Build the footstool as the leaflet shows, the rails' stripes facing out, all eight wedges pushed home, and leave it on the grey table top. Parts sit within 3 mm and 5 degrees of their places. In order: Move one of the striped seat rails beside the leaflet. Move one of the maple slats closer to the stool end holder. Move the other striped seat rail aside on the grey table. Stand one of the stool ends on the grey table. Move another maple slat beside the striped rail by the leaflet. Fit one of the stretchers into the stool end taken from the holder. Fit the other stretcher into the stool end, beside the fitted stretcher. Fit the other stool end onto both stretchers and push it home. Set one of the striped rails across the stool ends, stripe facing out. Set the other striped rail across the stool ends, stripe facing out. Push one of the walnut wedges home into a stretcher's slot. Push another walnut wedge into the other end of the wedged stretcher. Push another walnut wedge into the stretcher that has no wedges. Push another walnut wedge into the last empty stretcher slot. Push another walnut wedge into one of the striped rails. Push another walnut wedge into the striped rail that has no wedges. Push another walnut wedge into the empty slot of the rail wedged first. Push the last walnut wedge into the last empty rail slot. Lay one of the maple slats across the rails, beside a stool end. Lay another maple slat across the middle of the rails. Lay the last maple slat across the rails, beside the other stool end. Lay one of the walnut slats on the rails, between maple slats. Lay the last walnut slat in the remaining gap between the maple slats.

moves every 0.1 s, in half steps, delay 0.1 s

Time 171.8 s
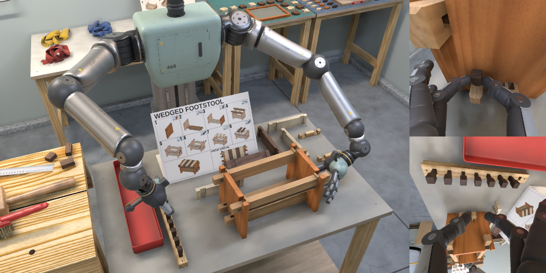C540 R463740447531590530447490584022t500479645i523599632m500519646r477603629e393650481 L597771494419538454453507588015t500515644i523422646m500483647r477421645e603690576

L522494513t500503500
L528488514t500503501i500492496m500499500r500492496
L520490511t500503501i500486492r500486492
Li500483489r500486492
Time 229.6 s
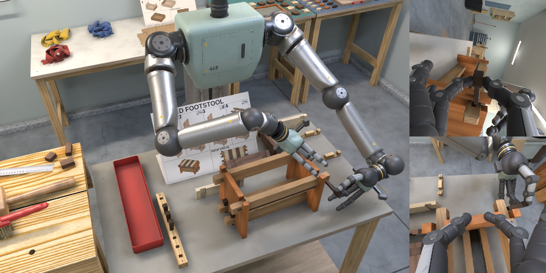C540 R586732495571570508524486404019t500481645i523602629m500518646r477601631e464703485 L609751467410513459493402484010t500515644i523422645m500487646r477422645e620709551

R499518496
R498518500
R498514502
R496514503t500499500
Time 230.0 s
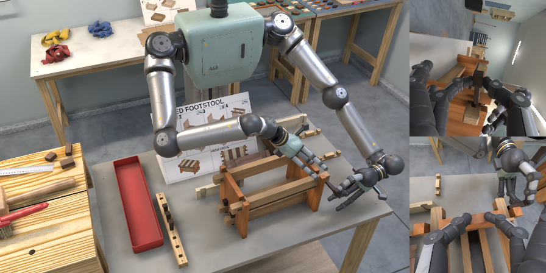C540 R586735494573568508524486404018t500482645i523602629m500518646r477601631e463706486 L609751467410513459492402484010t500515644i523422645m500487646r477422645e620709551

R496514501
R498514498
Rt500496501
Rt500496502
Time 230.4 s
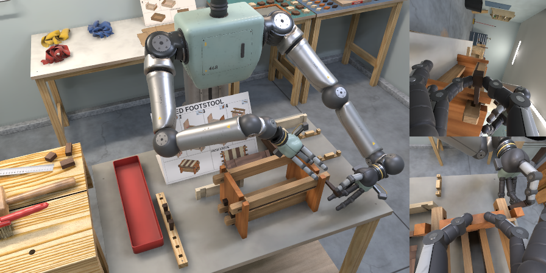C540 R586735494573568508524486404018t500482644i523602629m500518646r477601631e462706486 L609751467410513459493402484010t500515644i523422645m500487646r477422645e619709551

Rt500496502 L496498501500500498500
Rt500496502 L492500503498502498500
L489504506498502498500
Rt500495502 L487502508
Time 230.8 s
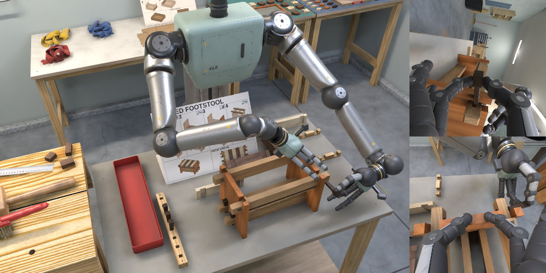C540 R586735494573568508524486404018t500482644i523602629m500518646r477601631e463706486 L608751467409514460491401485010t500515644i523422645m500487646r477422645e619709551

L489500508
Rt500495503 L495500505500502500500
R496514501 L495502505
Rt500495503 L494498503496502499500
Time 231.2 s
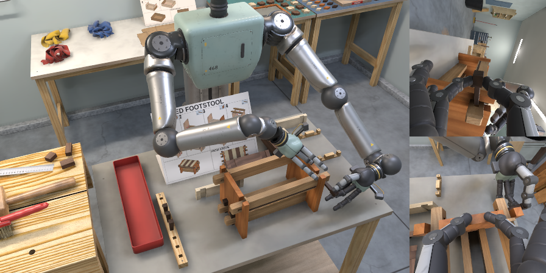C540 R586735494573568508523486404019t500481645i523602629m500518646r477601631e462706486 L607752468409514461491401485010t500515644i523422645m500487646r477422645e619710551

Rt500494502 L495496505491504495500
Rt500494502 L493492507487506494500
L490490512487504494500
L492492511491502495500
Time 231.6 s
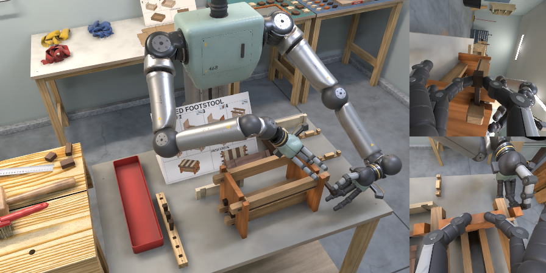C540 R586735494573568508523486404019t500481645i523602629m500518646r477601631e462706486 L606751469408514462488401492010t500515644i523422645m500487646r477422645e619709551

L497496505
Rt500494502
hold
L496498503500502500500
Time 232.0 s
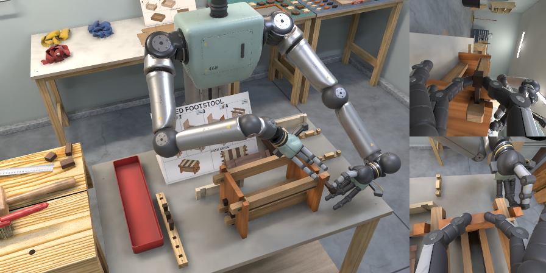C540 R586735494573568508523486404019t500481645i523602629m500518646r477601631e462706486 L606750470408514462487401495010t500515644i523422645m500487646r477422645e620709552

Rt500493502 L491498507500508500500
L486496514500512498500
L487496518500510498500
L487498520498506500500
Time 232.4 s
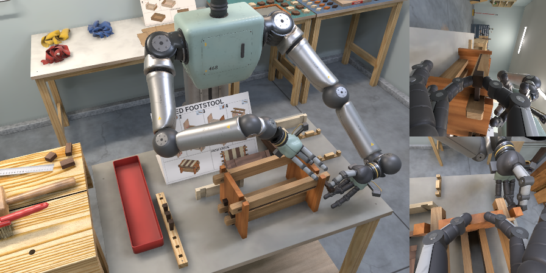C540 R586735494573568508523486404019t500481645i523602629m500518646r477601631e462706486 L604750472406515468486401496010t500515644i523422645m500487646r477422645e621709552

L487498520500502500500
Rt500493503 L487496518e516492512
L480492511498498498500e530474511
L478494514496496501500e540456512
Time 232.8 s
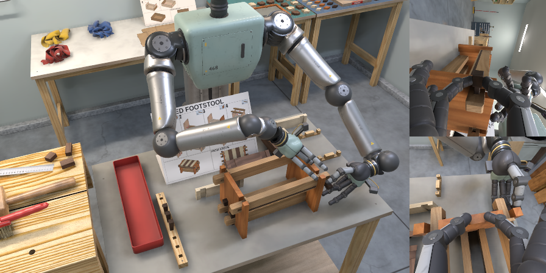C540 R586735493573568508524486404020t500480645i523602629m500518646r477601630e462706486 L603750475407515468485401496010t500514643i523422645m500487646r477422645e625706555

L486500525500492502500e542450512
Rt500494502 L488502528e530460507
L488502526500500500500e512478502
Rt500497501
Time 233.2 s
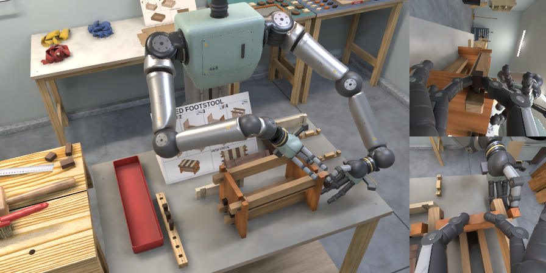C540 R586735494573568509524487404024t500476646i523602629m500518646r477601630e462706486 L602750477408514463487401495010t500514643i523422645m500487646r477422645e631698556

Rt500500501
L486502514
Rt500502500
R498518500496502501500t500503500 L487502510
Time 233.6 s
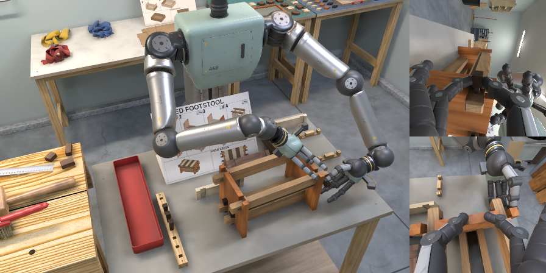C540 R586735494573568509524487404025t500475646i523602629m500518646r477601630e462706486 L603750477408514463487401495010t500514643i523422645m500487646r477422645e632697556

Rt500504500 L493502497
Rt500505500 L498500486e490518502
L500500486
R501516496t500503500
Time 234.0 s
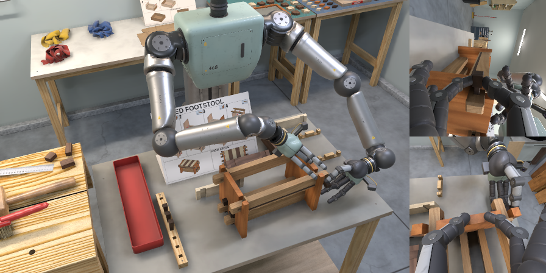C540 R586735495573568509524487404021t500479646i523602629m500518646r477601630e462707487 L603750476408514464487401495010t500514643i523422645m500487646r477422645e631700557

hold
Rt500503499
hold
L496500499501502504500
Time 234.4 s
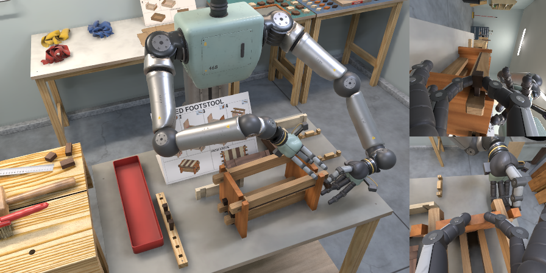C540 R586735494573568509524487404020t500480645i523602629m500518646r477601630e462707487 L603750476408514465487401495010t500514643i523422645m500487646r477422645e631700558

Rt500503500 L498498502501504506500
L494500511501500504500
L487498518498494500500
L485498523500490500500
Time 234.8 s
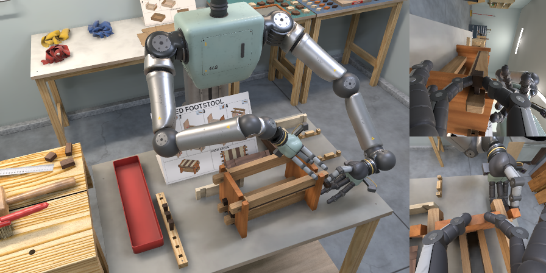C540 R586735494573568509523487404020t500480645i523602629m500518646r477601630e462707487 L603750477407512465489401495010t500514643i523422645m500487646r477422645e631702559

L488500524500494502500
L486500525
L485498523
hold
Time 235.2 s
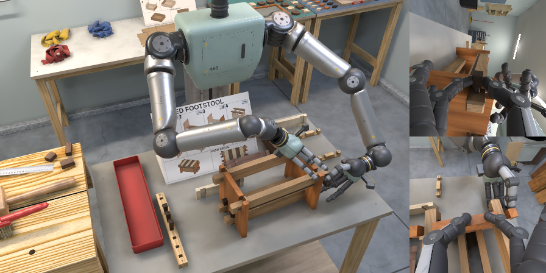C540 R586735494573567509523487404020t500480645i523602629m500518646r477601630e462707486 L602750479409511460491401494010t500514643i523422645m500487646r477422645e634696558

hold
hold
L493498507500500498500t500477488m500536478e504498501
L498498502t500491497m500515494e503500506
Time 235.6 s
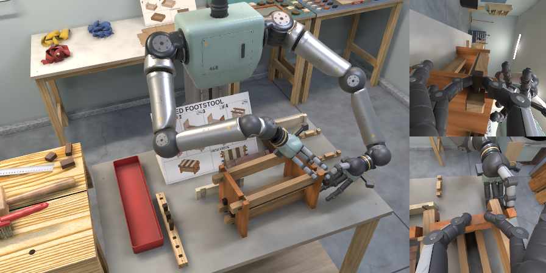C540 R586735494573567509523487404019t500480645i523602629m500518646r477601630e462707487 L602750479409511460491401494010t500514643i523422645m500487646r477422645e634695558

Lt500501500m500500501e501508506
L496498501498500500500m500499500
hold
Rt500499500 L498500498t500500499m500500499
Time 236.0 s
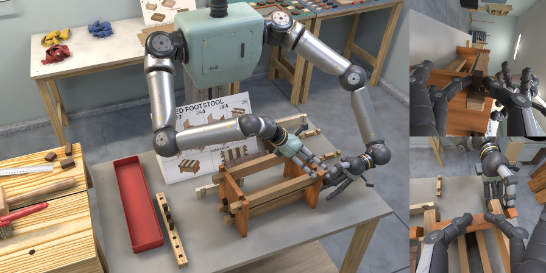C540 R586735495573567508523486404018t500482645i523602629m500518646r477601630e462707487 L603750480409511460490401494014t500516644i523422645m500484647r477422645e635694559

L502500502t500502499m500499499
L511498504t500502499
L523498506t500502500m500499500e503514522
L532498507e504516528
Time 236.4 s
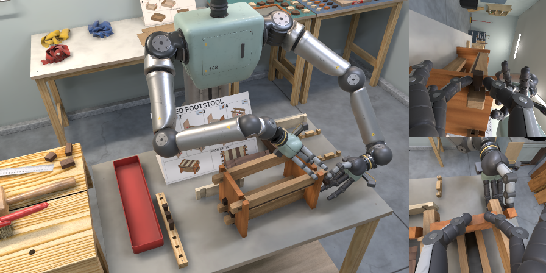C540 R586735494573567508523487404019t500481645i523602629m500518646r477601630e462707487 L605750480409511460490401494017t500518643i523422645m500483646r477422645e635696560

L523496504t500501501i500489494m500498500r500488494
Lt500502501i500483490m500498500r500484491
Rt500500501 Li500484490r500481488
Rt500499501 Li500486491
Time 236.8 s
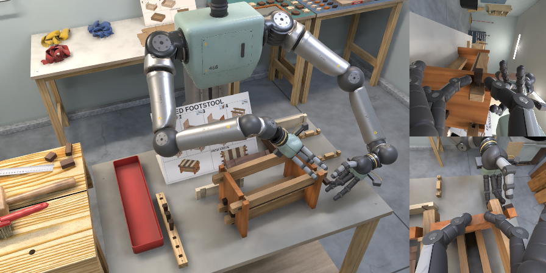C540 R586735494573567508523487404019t500481644i523602629m500518646r477601630e462707487 L609750481409511460490401494020t500520644i523410638m500482646r477411639e636698564

L496498501t500501501i500491493r500491493
Li500494495r500495495
L500488490m500499501r500496497
L503470467e502488489
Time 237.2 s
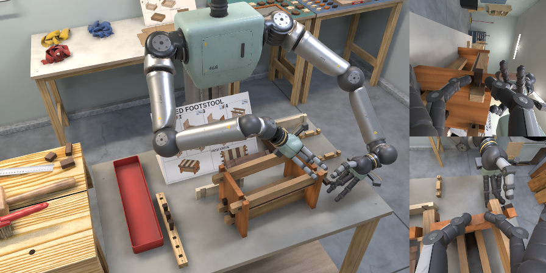C540 R586735494573567508523487404019t500481645i523602629m500518646r477601630e462707487 L609749480409511460490401494022t500521645i523399630m500481646r477399630e636698564

L496468460i500499499
L482484475
L474496488
L477498497
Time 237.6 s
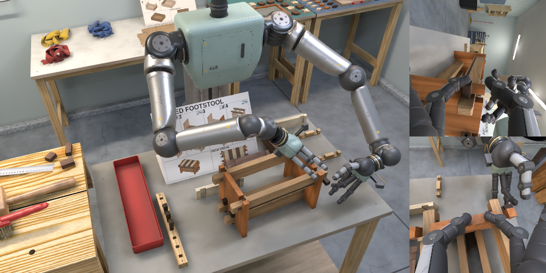C540 R586735494573567508523487404020t500480645i523602629m500518646r477601630e462707487 L607745474409511460490401494023t500521645i523398629m500480647r477398629e636695561

L486498502
hold
Rt500499501 L496498503
hold
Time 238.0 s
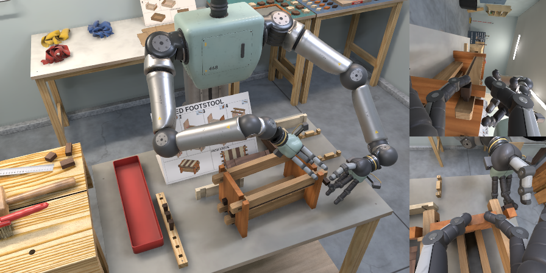C540 R586735494573567508523487404020t500480645i523602629m500518646r477601630e462707487 L605745474409511460490401494023t500521645i523398629m500480647r477398629e636693560

hold
L494498501
L490498504
L489498506
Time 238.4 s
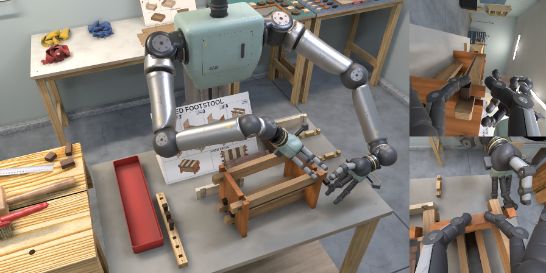C540 R586735494573567508523487404020t500480645i523602629m500518646r477601630e462707487 L604745474409511459490401494023t500521645i523398629m500480647r477398629e637693560

L491500507e509486509
L491498509e509486509
L492498511
L491500509
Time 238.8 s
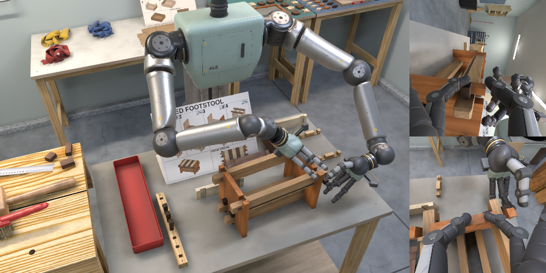C540 R586735494573567508523486404020t500480645i523602629m500518646r477601630e462707487 L603745476409511460490401495023t500521645i523398629m500480647r477398629e638690561

L493498507
L495498507
Rt500499501 L496498503m500500499
L499500496m500501499
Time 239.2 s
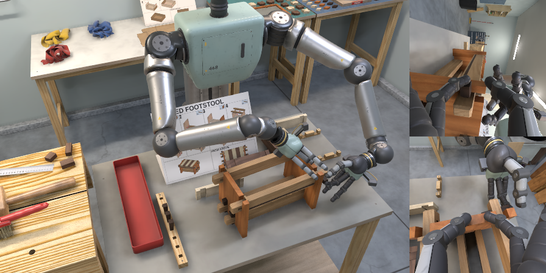C540 R586735494573567508523487404020t500480645i523602629m500518646r477601630e462707487 L603745477409511459490401495023t500521645i523398629m500480647r477398629e639688562

L501500494
L505498495
L508498499
L509500503
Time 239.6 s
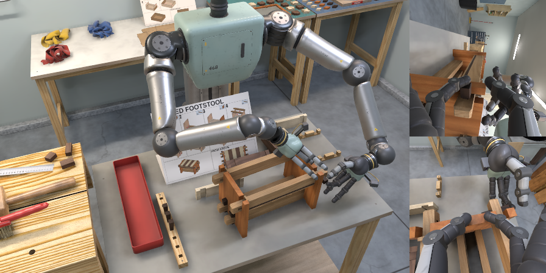C540 R586735494573567508523486404020t500480645i523602629m500518646r477601630e462707487 L604745476409511460490401495023t500521645i523398629m500481646r477398629e638690561

L509498505
L509498505
L509498503
L509498503
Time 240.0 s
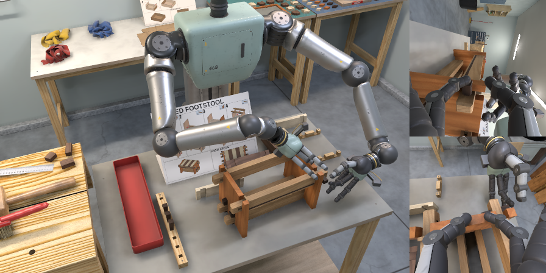C540 R586735494573567508523487404020t500480645i523602629m500518646r477601630e462707487 L607745477409511459490401494023t500521645i523398629m500481646r477398629e638692563

L507498503
L505502505
L501506508
L499508508
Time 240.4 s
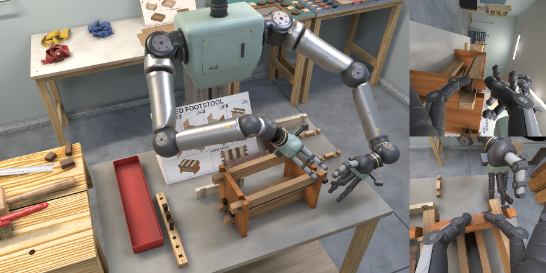C540 R586735494573567508523487404020t500480645i523602629m500518646r477601630e462707487 L608746477409511459490401494023t500521645i523398629m500481646r477398629e638693563

L497506509
L497506507
L497506507
L497508509
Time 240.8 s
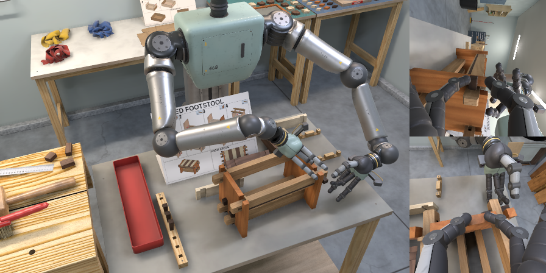C540 R586735494573567508523487404020t500480645i523602629m500518646r477601630e462707487 L608748479409511459490401494023t500521645i523398629m500481646r477398629e638694564

L499508508
L499506508
L499506506
hold
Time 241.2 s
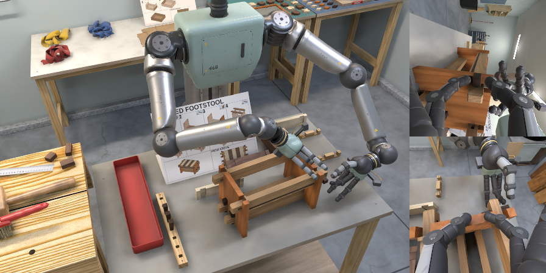C540 R586735494573567508523487404020t500480645i523602629m500518646r477601630e462707487 L609750481409511459490401494023t500521645i523398629m500481646r477398629e638696565

hold
L496498501
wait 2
R496478501500500500500t500496501m500503500
R491448507502498500500t500492501m500506500
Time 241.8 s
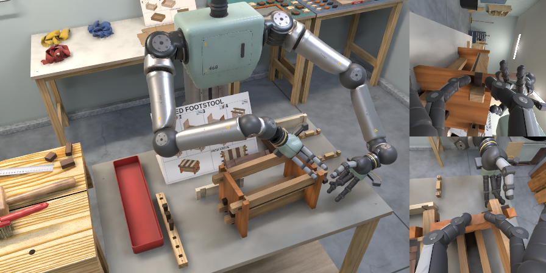C540 R586735494573567508523487404020t500480645i523602629m500518646r477601630e462707487 L609750481409511460490401494023t500521645i523398629m500481646r477398629e638696565

R468456531504492499500t500494500e486482488
R442490554506488501500t500497499e459500496
R429520562511486502500
R434532557511484502500
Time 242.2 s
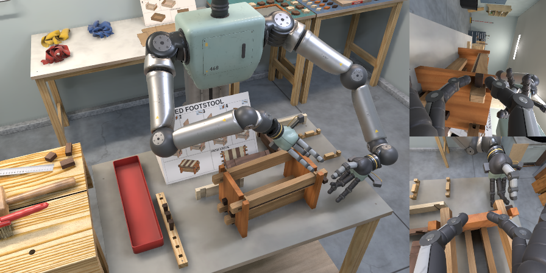C540 R578730502572567515529491405031t500475645i523602629m500523646r477601630e455706486 L609750481409511460490401494023t500521645i523398629m500481646r477398629e638696565

R448532545508488501500
R461526535506492501500
R479514520
R491506509
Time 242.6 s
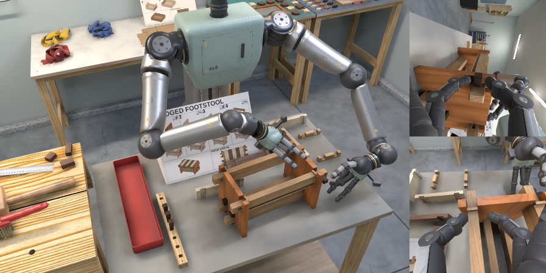C540 R569736510570567524536496407031t500475645i523602629m500524646r477601630e449710488 L609750481409511460490401494023t500521645i523398629m500481646r477398629e638696565

R496500503500498500500
hold
hold
R498516498
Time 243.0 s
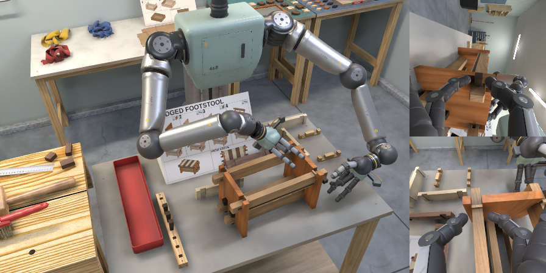C540 R568736511570567525537496407031t500475645i523602629m500524646r477601630e448710489 L609750481409511460490401494023t500521645i523398629m500481646r477398629e638696566

R498534498500500502500
R496540501
R498536500
R496524501
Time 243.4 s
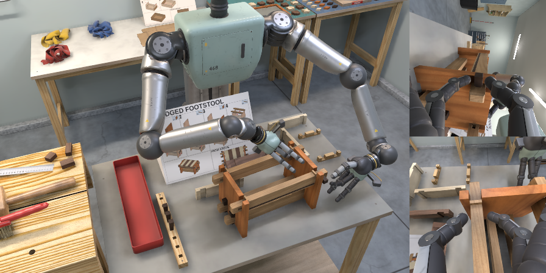C540 R568742511569568526537497407031t500475645i523602629m500524646r477601630e447712490 L609750481409511460490401494023t500521645i523398629m500481646r477398629e638696565

hold
hold
R498498502t500501500m500499500r500501499
Rt500505500m500496500
hold
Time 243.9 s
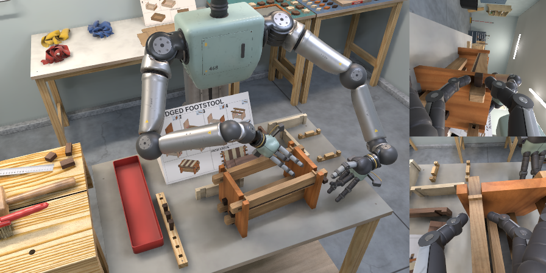C540 R568745511569568525537497407031t500475645i523602629m500524646r477601630e446714492 L609750481409511460490401494023t500521645i523398629m500481646r477398629e638696565

Rt500505500m500496500
Rt500505500m500496500
Rt500505500m500496500
Rt500501500m500499500
